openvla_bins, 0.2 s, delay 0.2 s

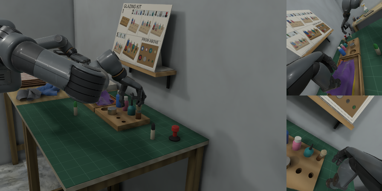R -54 33 1158, -5 95 31, 93 -7 37, 54, tips 16 11 123, 27 82 125, 6 82 125, -13 40 66. L -329 -113 1502, 20 95 23, -92 9 39, 28, tips 17 -24 123, 26 -69 125, 6 -69 124, -13 -40 66. Base. Camera 531, 5 -95 -32

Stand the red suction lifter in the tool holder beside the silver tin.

152 133 119 130 108 122 143 128 128 128 128 128 128 128 128 128 128 128 128 128 128 128 128 128 128 75 128 128 128 128 128 128 128 128 128 128 128 128 128 128 128
